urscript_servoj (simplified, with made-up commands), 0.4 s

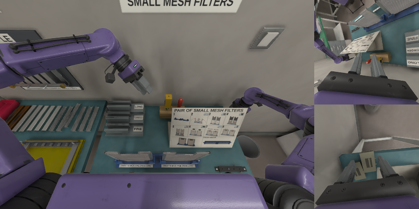R joints 98 63 45 64 -49 -68 -82, 510 -552 786, 0 0 -100, -100 -8 0, 66. L joints 131 41 60 103 -1 -79 37, 428 45 1119, -27 -58 -77, 37 67 -64, 28. Torso joints 746. Base. Head 0 55. Camera 122 0 1451, 57 0 -82, 0 -100 0
right: servoj([1.7037, 1.0923, 0.7932, 1.1205, -0.8540, -1.1947, -1.4342])
right: rq_move(76)
left: servoj([2.2816, 0.7100, 1.0500, 1.7947, -0.0088, -1.3842, 0.6473])
left: rq_move(179)
set_torso([0.746])
set_base([0.000, 0.000, 0.0000])
set_head([0.0014, 0.9588])

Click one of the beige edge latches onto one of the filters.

right: servoj([1.6448, 1.0632, 0.7970, 1.0690, -0.8289, -1.1514, -1.4843])
left: servoj([2.2809, 0.7087, 1.0502, 1.7934, -0.0081, -1.3849, 0.6473])
set_base([0.000, 0.000, 0.0001])
set_head([-0.0001, 0.9585])
